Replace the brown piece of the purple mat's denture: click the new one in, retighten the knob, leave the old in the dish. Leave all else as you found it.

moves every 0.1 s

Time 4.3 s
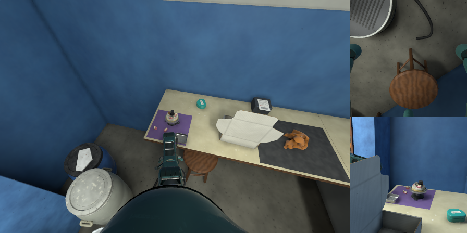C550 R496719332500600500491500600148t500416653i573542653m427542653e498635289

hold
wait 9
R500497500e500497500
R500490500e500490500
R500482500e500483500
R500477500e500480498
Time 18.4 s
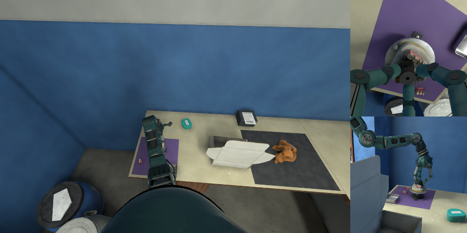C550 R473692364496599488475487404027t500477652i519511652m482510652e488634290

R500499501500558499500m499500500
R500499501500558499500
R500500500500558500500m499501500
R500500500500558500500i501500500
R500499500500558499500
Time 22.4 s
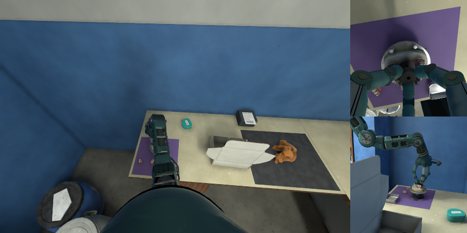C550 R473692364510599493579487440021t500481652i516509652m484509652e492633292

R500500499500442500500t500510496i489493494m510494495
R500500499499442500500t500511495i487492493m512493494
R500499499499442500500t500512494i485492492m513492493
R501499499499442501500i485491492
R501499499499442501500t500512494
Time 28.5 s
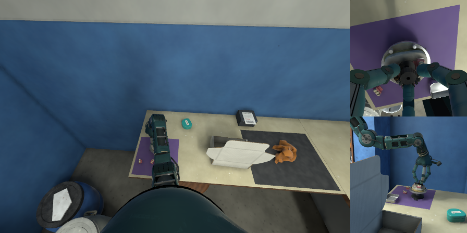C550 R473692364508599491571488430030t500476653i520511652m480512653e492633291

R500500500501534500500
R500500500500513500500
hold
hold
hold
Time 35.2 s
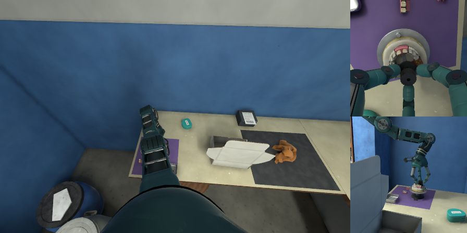C550 R473692364492599510440488579030t500477652i520511652m480512653e483614310

R499499500500558500500
R500499500500558500500
R500499500500558500500
R500500500500558500500
R500501500500558501500
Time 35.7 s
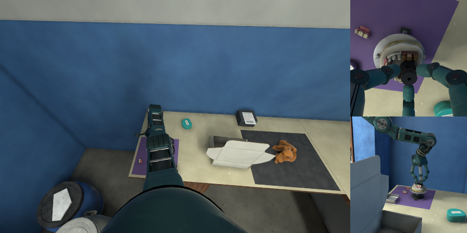C550 R473692364506599511541488590030t500477652i520511652m480512653e488614312

R500500501501558501500
R500500501500558500500
R500500500500558500500
R500501500501558500500
R500501500501558500500
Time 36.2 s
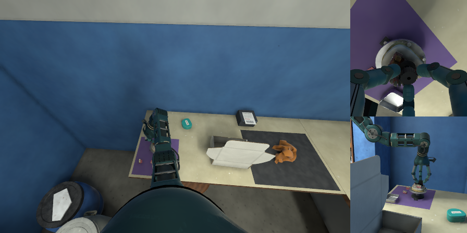C550 R473692364513599501599487507030t500477652i520511652m480512653e492626301

R500500500500558500500
R500500500500558500500
R500500500501558500500
R501500500501557500500
R500500500501553500500
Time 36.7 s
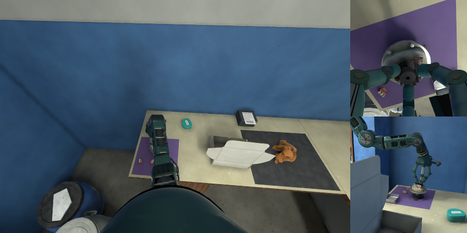C550 R473692364506599489555487417030t500477652i520511652m480512653e492633291

R499500501501534500500
R499500500500513500500
hold
R500500500500500499500
hold
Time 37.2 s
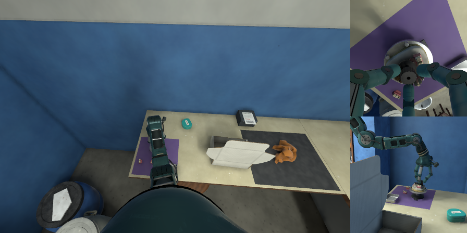C550 R473692364505599489537488408030t500477652i520511652m480512653e491634290

R500500500
Rt500502500i499499500m503499500
Rt500504500i497498500m504497500
Rt500504500
R500500499500499500500t500504501i497498501m505497500
Rt500499500i497498500m505497500
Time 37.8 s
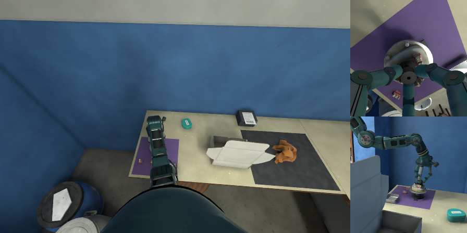C550 R473692364505599489537488408022t500480653i517510653m484509653e491634290

Rt500502499i498499499m503498499
R500501500500495500500t500508496i492495495m508495495
R500501500500476500500t500513494i486492492m514492491
R500500499499455500500t500514494i485491492m515491491
R500500499499443500500t500513494i485491492
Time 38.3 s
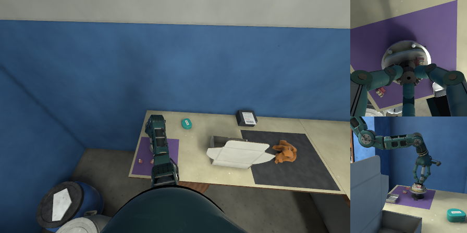C550 R473692364510599491573487433019t500481652i516509652m486508652e492633291

R500500499500440501500
R500499499500440501500
R500499499499440501500
R500500499499439500500
R500499499500443500500
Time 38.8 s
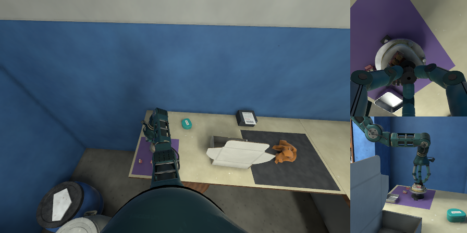C550 R473692364512599505592487536019t500482652i516509652m486508652e492626301

R499497499500465501500
R499496500499487500500
hold
R500499500
hold
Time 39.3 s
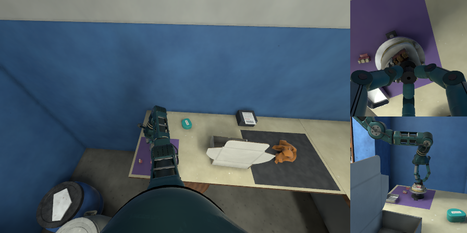C550 R473691364510599507583488555019t500482652i516509652m486508652e491622305

hold
Ri486490492
Ri486490492
R500500501i486490492
Ri486490492
Ri486490492
Ri486490492
Ri486490492
R500498500i486490492
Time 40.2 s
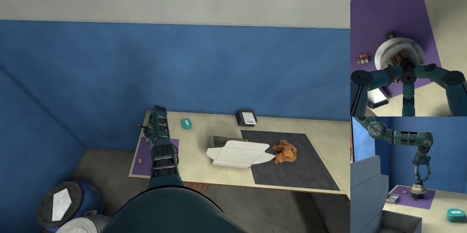C550 R473691364510599506583488555019t500482652i516509652m486508652e491622305

R501491500i486490492
R503484497500502500500i486490492m514491492
R515484488500506500500i486490492
R528489478500511500500i486490492
R533495473500516500500i486489492
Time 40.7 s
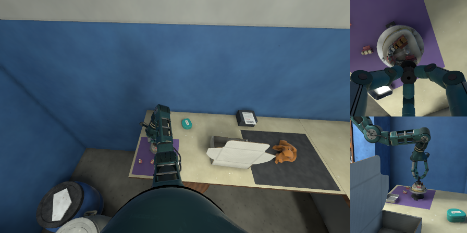C550 R477686361511599506586488550019t500482652i516509652m486508652e495628298

R532499474500518500500i486489492m514491492
R534502473500519500500i486489492m514491492
R535507473499517500500i486489492m514491492
R526524479499508500500i486489492m514491492
R515541488500499499500i486489492m514491492
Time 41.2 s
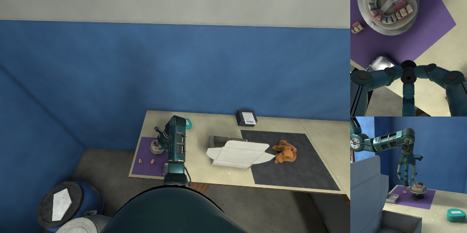C550 R495689346511599503597489522019t500482652i516509652m486508652e503639283

R506547495500499499500i486489492m514491492
R502542499500503500500i486489492m514491492
R500532500500505500500i486489492m514491492
R500522500500505500500i486489492m514491492
R500514500i486489492m514491492
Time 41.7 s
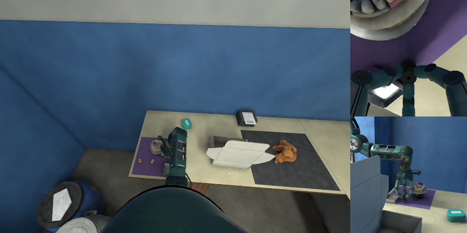C550 R497709344512599501598488518019t500482652i516509652m486508652e503639281

R500509500i486489492m514491492
R500504500i486489492m514491492
R499501500i486489492m514491492
Ri486489492m514491492
Ri486489492m514491492
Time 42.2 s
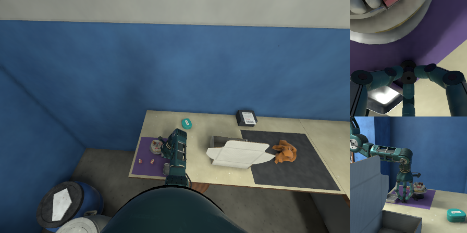C550 R497711345512599502598488517019t500482652i516509652m486508652e503639282

Rt500509496i490491494m511493494
Rt500503499i496497498m504498498
Rt500499500i501500500m499500500
Rt500499500
Rt500498500i501501500m499501500
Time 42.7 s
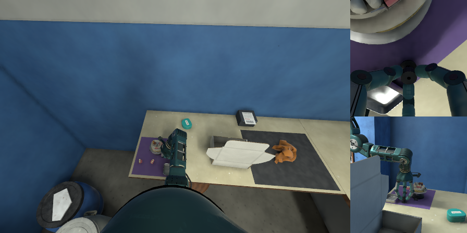C550 R497711345512599502598488517022t500480652i517510652m484509652e503639282

Rt500498500i502501500m498501500
R500499500t500497500
R500490500t500498500
R501478500m497502500
R500464500500500501500i501501500
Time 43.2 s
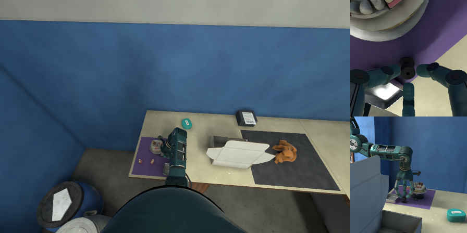C550 R497707344512599502598488517027t500477652i519511652m482510652e503640281

R498456502500500502500t500499500
R486460510499500503500
R472471520499500504500
R461486527499500504500
R456496530499500504500
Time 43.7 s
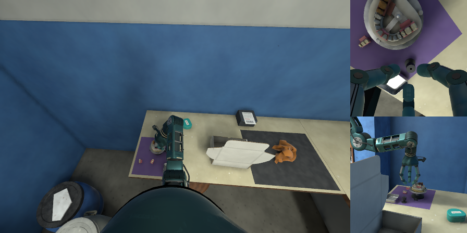C550 R486690352506600501598494517030t500476652i520512652m480512652e500636288

R456500530499500504500
R459503528500500504500
R471510520500500503500
R483516511
R493516505501500502500
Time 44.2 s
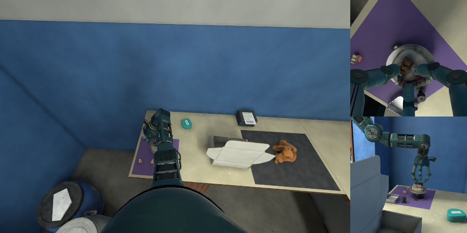C550 R469694363501600499599499517030t500476652i520512652m480512652e494625302

R498513501
R501507500
hold
hold
hold
R500502500t500502500i498499500m502499500
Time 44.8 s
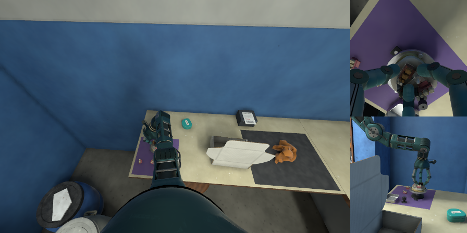C550 R468697364500600500599500517030t500476652i520512652m480512652e494624303

Rt500504500i496498500m504498500
R500501500
R500501500500501500500t500504500i496498500m504498500
Rt500504500i496498500m504497500
R500500500499500500500t500504500i496498500m504498500
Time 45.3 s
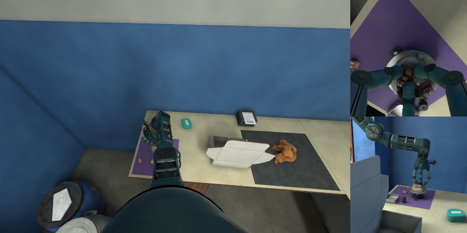C550 R468698364500600500599500516020t500482652i515509652m485509653e493624303

Rt500499500i496498500m504497500
R500500500500500500500t500501500i499500500m501499500
R500500500t500505498i495497497m505497497
Rt500509496i491495495m509495494
Rt500510495i489493493m512493492
Rm510494494
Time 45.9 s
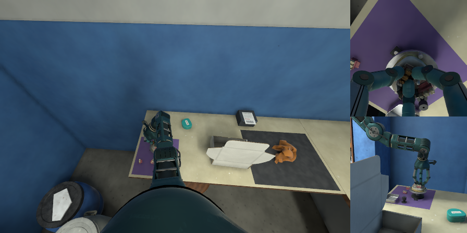C550 R468698364500600500599500517013t500483652i512507651m488507651e493624304

R500499500t500508497i491495495m509495495
R500497500i490494495m510494495
R499495500t500510496i492496496
R499492500m507496496
R499486499i495497497
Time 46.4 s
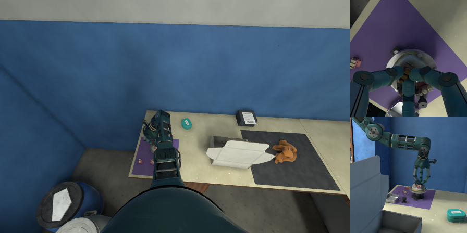C550 R468695364500600500599500517008t500483652i509505650m491505650e493624303

R502483496
R511484484
R521487471i496496497m505496497
R527493460i496496497m505495497
R531497456t500511495i496496498m505495497
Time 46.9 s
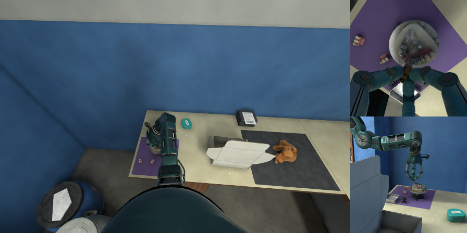C550 R477688351500600500599500517008t500483652i509505650m492505650e497634290

R532500454i496496498m505495497
R531502454i496496498m504495497
R530507455499501499500i497495497m504495496
R528513459i497495497m504494496
R520525471i497495497m504494496
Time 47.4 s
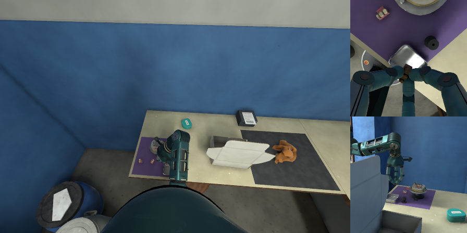C550 R492692328500600500599500516008t500483652i509505650m491505650e503645268

R511534484499499500500t500510496i493496496m507496496
R504532494
R501523499
R500512500
R500504500
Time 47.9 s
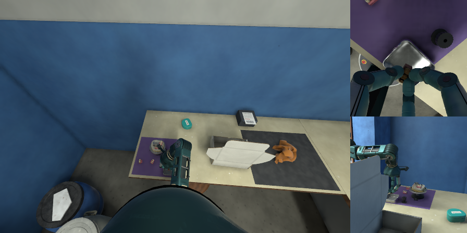C550 R494704326500600499599500517008t500482653i508505650m492505650e503646263

hold
hold
R502508500
R504516501
R504518501501500500500
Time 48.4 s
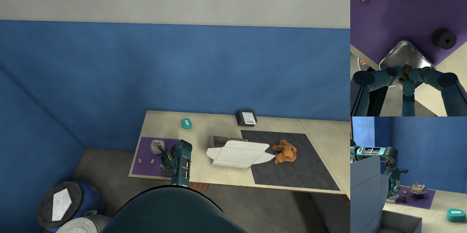C550 R495709326500600500599500517008t500482653i508505650m492505650e504646264

R502516501
R501512499
R500508499
R500505500
hold
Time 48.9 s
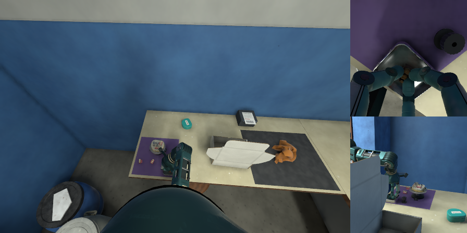C550 R496714326500600500599500517008t500482653i508505650m492505650e504646264

hold
hold
R500499500500499500500t500509496i495497497m505497497
Rt500502498i503501500m498501500
R500500500500500500500t500495499i511506502m489506502
R500499500500501500500t500493500i513508503m486508503
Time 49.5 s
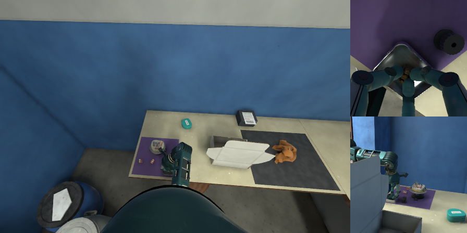C550 R496714326500600501598500517013t500481652i511507650m489506650e504646264

R500490499t500492500i512507502m487508502
R500479500t500496500i507504501m494504501
R500467500t500499500i502501500
R498458500
R487457503499501500500
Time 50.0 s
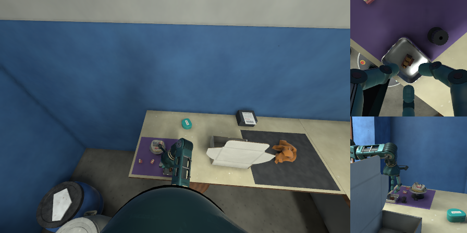C550 R495700326500600501599500517035t500475652i522513652m478513653e503646263

R475463508
R461479512
R452493514500499500500
R448499514
R448500515
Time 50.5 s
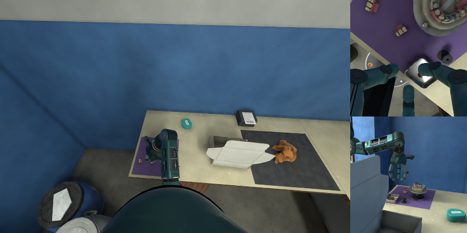C550 R475690332501600500599499517035t500475652i522513652m478513653e498644270

R449501515
R450502514
R452508514
R457517512
R473528508
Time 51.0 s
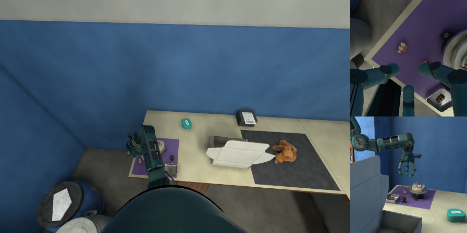C550 R449694339501600499599499517035t500475652i522513652m478513653e488639280

R490535503
R500532501
R502523500
R501512500
hold
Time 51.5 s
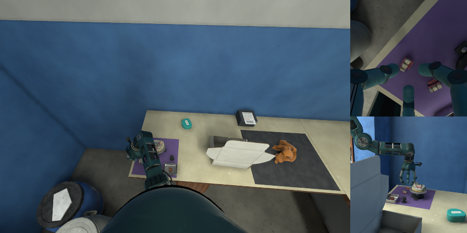C550 R446707340500600500599500517035t500475652i522513652m478513653e486638282

hold
hold
R500507500500499500500
R500513501
R500514501
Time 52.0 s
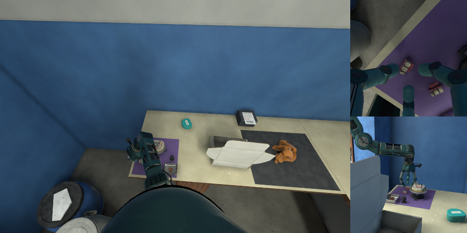C550 R446710340500600500598500517035t500475652i522513652m478513653e486637283

R500512501
R500511500
R500508499
R500504500
hold
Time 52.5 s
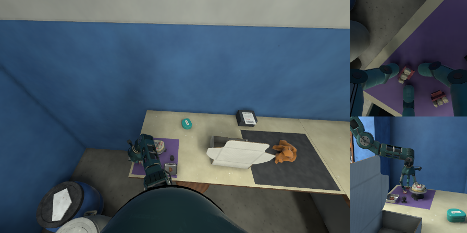C550 R446715340500600500598500517035t500475652i522513652m478513653e486636284

R501500500
hold
Rt500502500i498499500m503498500
Rt500505500i496498500m505497500
Ri496498500
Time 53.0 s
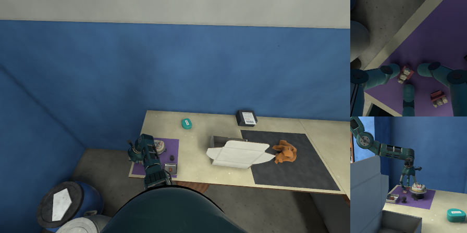C550 R447715340500600500598500517030t500477652i521512652m480512653e486636284

Rt500505500i496498500m505497500
R501500500500501500500t500505500i496498500m505497500
Ri496498500m505497500
R500500500500500500500t500505500i496498500m505497500
Rt500499500i496497500m503498500
